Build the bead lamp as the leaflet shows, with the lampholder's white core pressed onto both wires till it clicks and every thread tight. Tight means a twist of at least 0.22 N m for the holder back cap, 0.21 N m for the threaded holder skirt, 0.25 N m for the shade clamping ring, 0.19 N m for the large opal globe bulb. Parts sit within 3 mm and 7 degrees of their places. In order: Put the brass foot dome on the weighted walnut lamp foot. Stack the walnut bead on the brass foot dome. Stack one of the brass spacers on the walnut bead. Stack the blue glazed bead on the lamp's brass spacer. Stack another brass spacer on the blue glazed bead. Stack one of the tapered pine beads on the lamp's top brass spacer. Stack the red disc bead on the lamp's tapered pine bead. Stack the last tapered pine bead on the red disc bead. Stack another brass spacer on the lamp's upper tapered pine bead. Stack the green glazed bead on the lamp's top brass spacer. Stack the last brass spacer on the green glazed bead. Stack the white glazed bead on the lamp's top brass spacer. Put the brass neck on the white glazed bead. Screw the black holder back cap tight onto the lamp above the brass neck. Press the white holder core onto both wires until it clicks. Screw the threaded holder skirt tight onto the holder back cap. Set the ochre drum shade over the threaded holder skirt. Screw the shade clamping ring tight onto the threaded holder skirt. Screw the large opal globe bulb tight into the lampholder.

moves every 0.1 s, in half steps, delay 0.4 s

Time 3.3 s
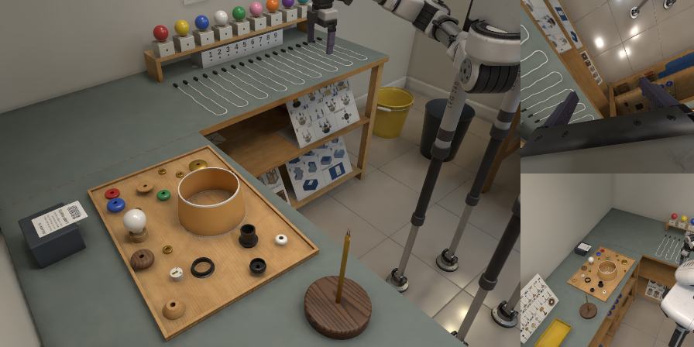C538 R545628582500600499542499409110e629602572

hold
R500494500
R500480500e500482500
R500464500e500462500
R500454500e500454500
R500454500e500456500
R500458500e500458500
R500474500e502470500
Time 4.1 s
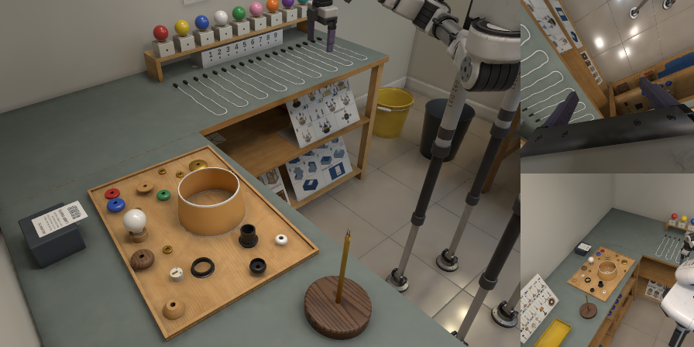C538 R545625582500600499542499409110e628600572

R500490500
hold
hold
hold
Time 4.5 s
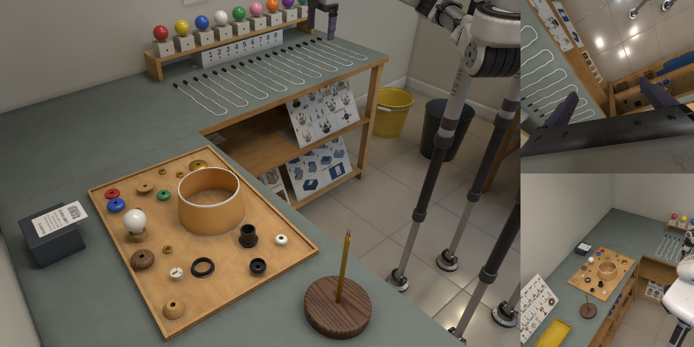C538 R545615582500600499542499409110e628589572

hold
B501499499
B507496496
B517492491
B528486485
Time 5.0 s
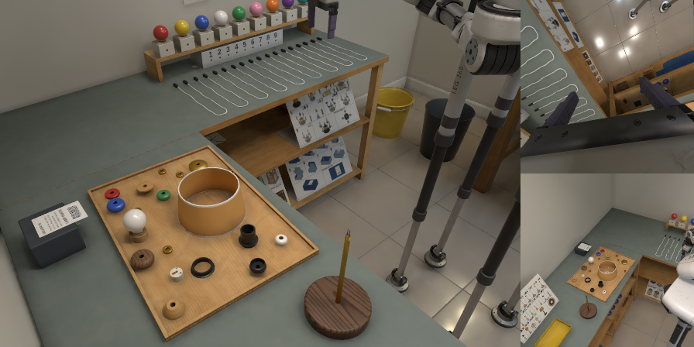C538 R545615582500600499542499409110e628589572

B537481479
B544476474
B550473471
B555471469
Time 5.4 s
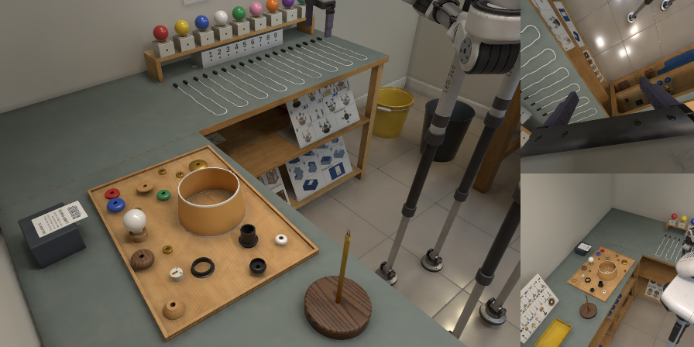C538 R540615585500600500540500408110e623589573

B559469467
B560468465
B559468466
B557469467
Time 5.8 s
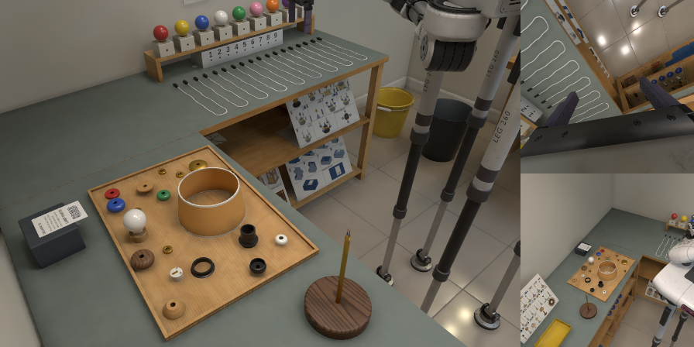C538 R524615599500600499532499405110e605589580

B554471469
B548475472
B541479477
B533483482
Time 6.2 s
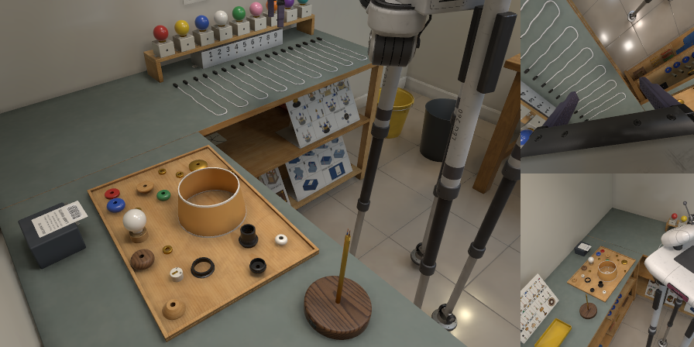C538 R507615615500600499524499403110e589589588

B523487486
B513493492
hold
hold
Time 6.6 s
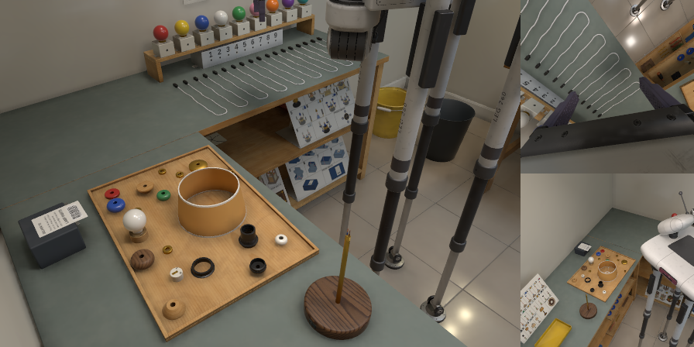C538 R493615631500600499515499401110e570589599

hold
hold
hold
hold
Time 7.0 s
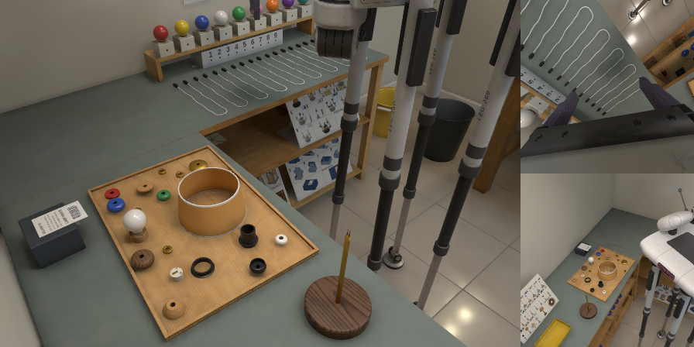C538 R491615634500600499514499401110e568589601

hold
hold
R494502498502496500500
R482504491504490500500e492492502
R467506482506484498500e488486501
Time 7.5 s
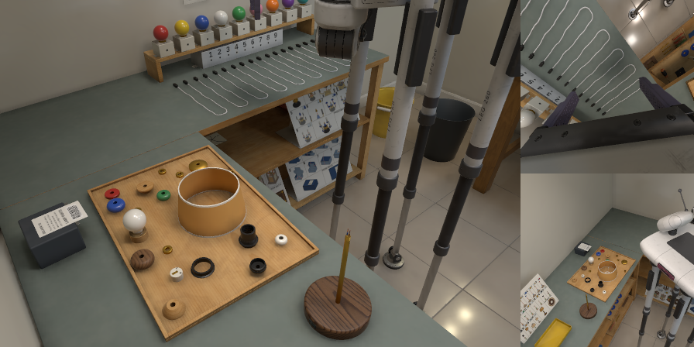C538 R491615634500600499514499401110e568589600

R453510472508476498500e480480503
R440516461508466498500e470480505
R430522451510458496500e464476504
R423528438512452497500e462468502
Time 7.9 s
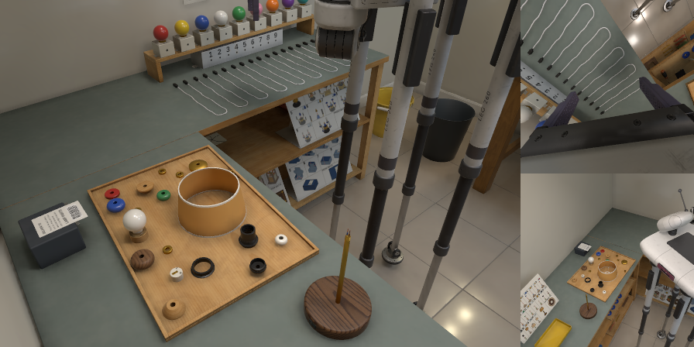C538 R487616632501600502521502402110e566587601

R419534430516450499500e462464500
R421536428520458505500e466468498
R423532434521470515500e476478499
R423528436523480525500e486480497
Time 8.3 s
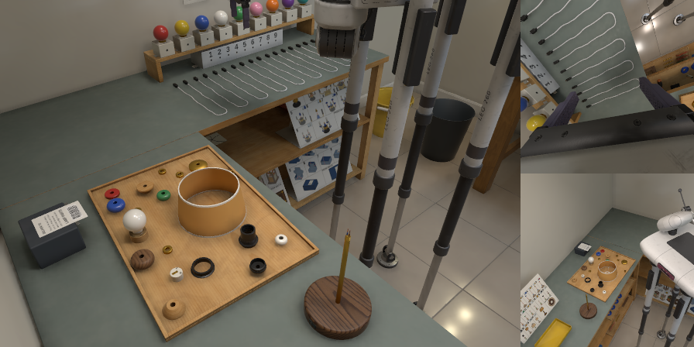C538 R475619624501600509544507410110e561584601

R423526428520482533500e490482498
R424524408516478537500e490484498
R429524385508474540500e492486498
R438524359502468540500e490486498
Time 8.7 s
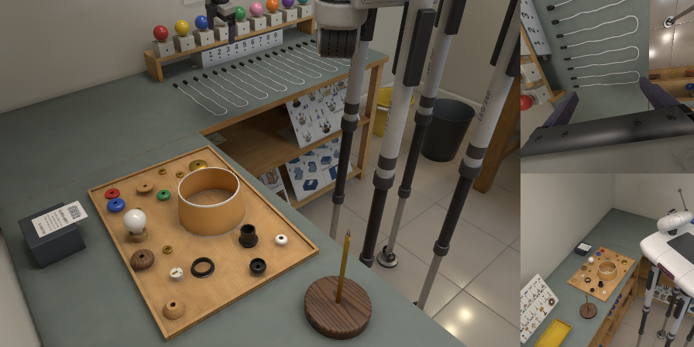C538 R459627610491597523565523428110e554577601

R451522346496460540500e492482496
R460512368494454540500e506486496
R464494416500450540500e524492497
R464478452510446541500e534496498
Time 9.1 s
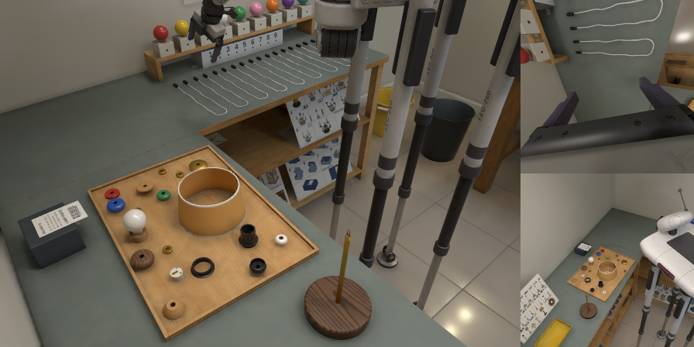C538 R442633584458587527567550445110e550573600

R468470466520442541500e536496496
R471468469530436541500e534496496
R480470465540430542500e528496495
R492476460548426542500e520492495
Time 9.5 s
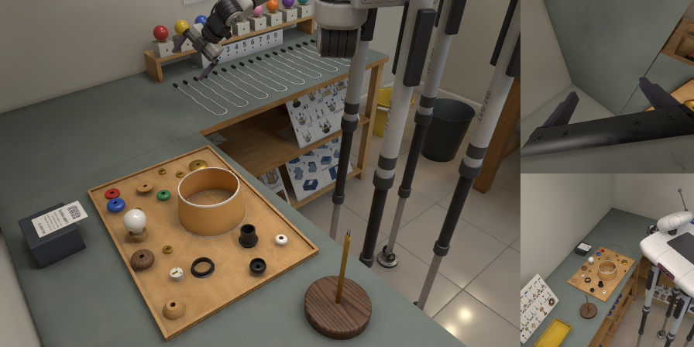C538 R433633564429570508566569471110e553570600

R508488448550422538500
R516500421546418534500
R507508382535420528500
R505516352525422517500e416504506
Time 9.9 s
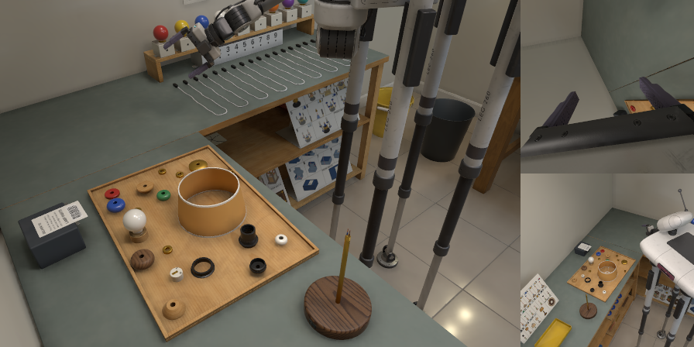C538 R429627556414547483544587522110e558568599

R513526346524422511500e400502501
R531538357524424505500e398502495
R544548374526426503500e402506491
R553558392530428501500e405504486
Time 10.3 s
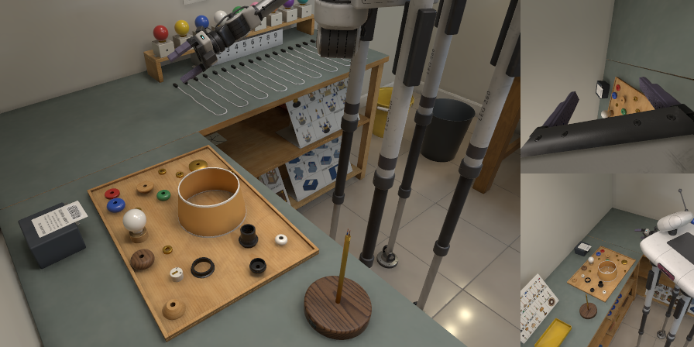C538 R431628532426540446500581559110e550568599

R556568413534432500500e407500480
R555570434538436498500e409500474
R552572454540440498500e413502470
R545572474542444500500e419498466
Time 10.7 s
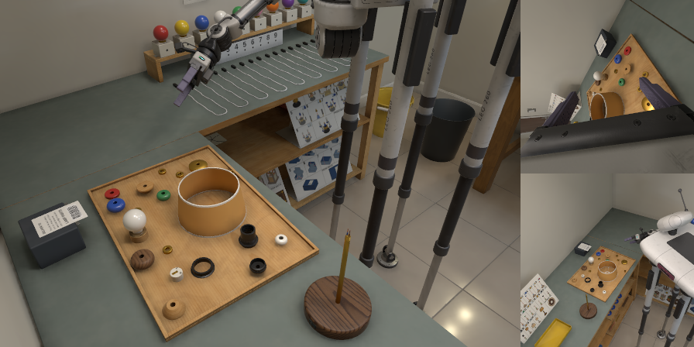C538 R440638505462551423463568563110e529569598

R535570488542448502500e424500464
R524564499542454504500e430500463
R514558507542460506500e436498461
R503550512542464508500e440498459
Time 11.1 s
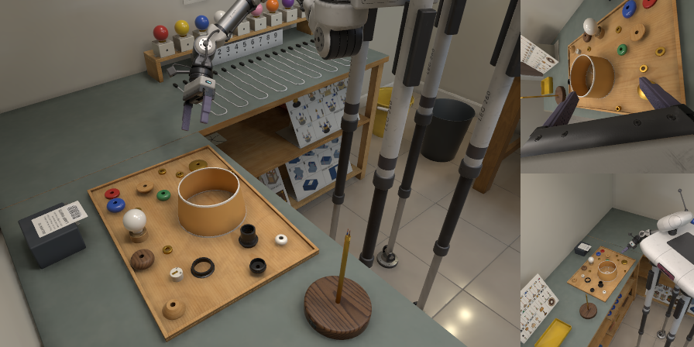C538 R451654494496573431436551557110e511570592

R493542516540468510500e446500461
R487534517535472512500e454500464
R483528515533476512500e458500464
R479522513530478511500e462500466
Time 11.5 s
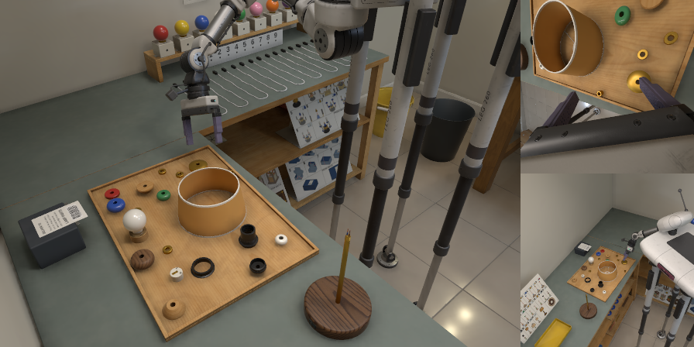C538 R454666495510590457418532547110e497570584

R475516511526482511500e467502470
R478512509522486511500e473500473
R482508507520488511500e477498475
R484506505516490509500e481498479
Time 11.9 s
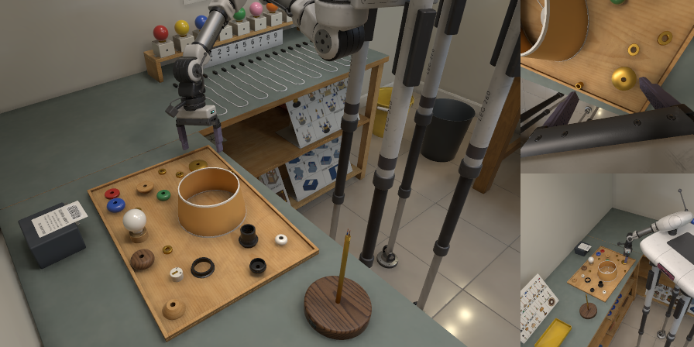C538 R451673499508598482408514536110e487571576

R486504503510494506500e489500487
R490502502506496504500e492502492
hold
hold
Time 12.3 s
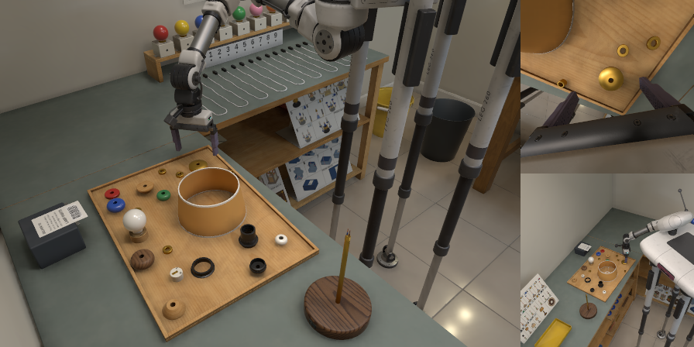C538 R447675500502600497404503528110e483571571

hold
R500518500500500500462
R498538500
R498550498
R498550498
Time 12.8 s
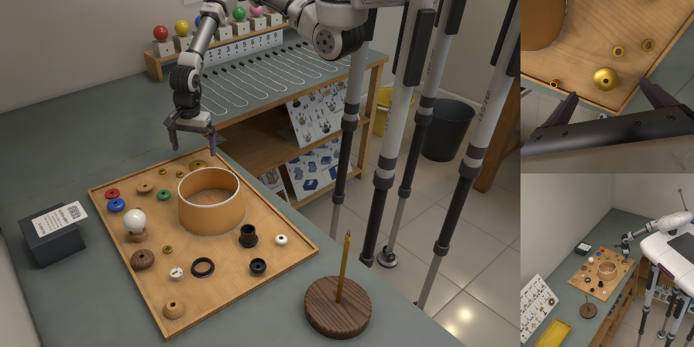C538 R445675501500600500404500526110e482571570

R500542498
R500532500
R500520500
R500514500
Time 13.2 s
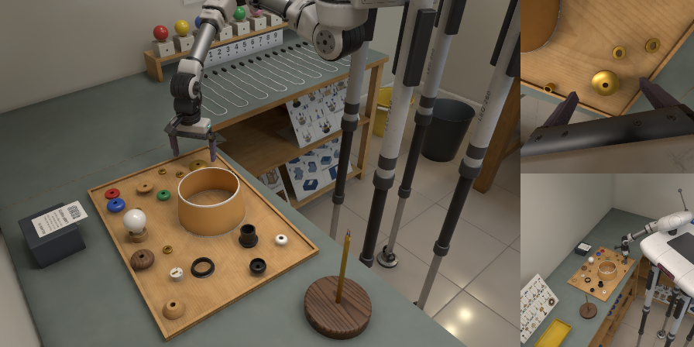C538 R445681501500600500404500526110e480575569

hold
hold
hold
R500478500
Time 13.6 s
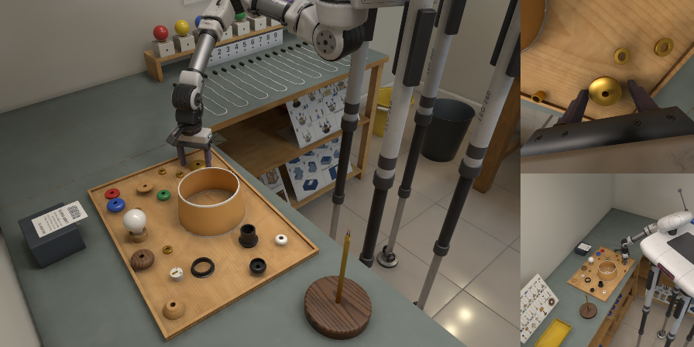C538 R445689500500600500403500526072e478580568

R500454500
R500444500
R500450500
R500462500
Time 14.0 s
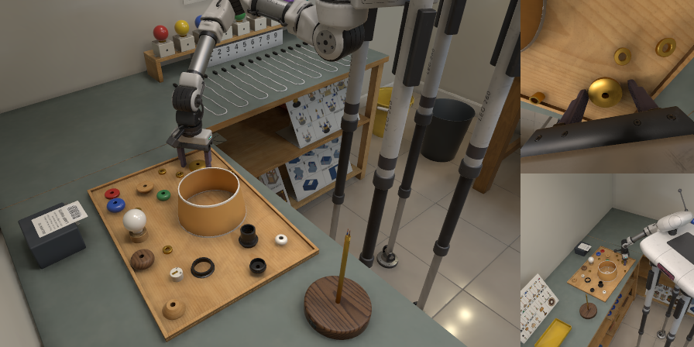C538 R445688500500600500403500526072e478579568

R500474500
R500484500
R500490500
hold
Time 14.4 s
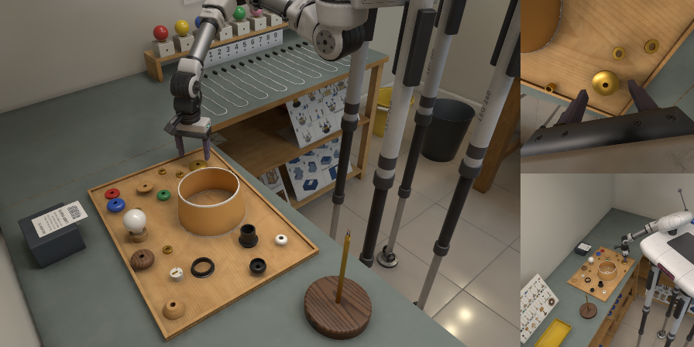C538 R445677500500600500404500526072e481572570

hold
hold
hold
hold
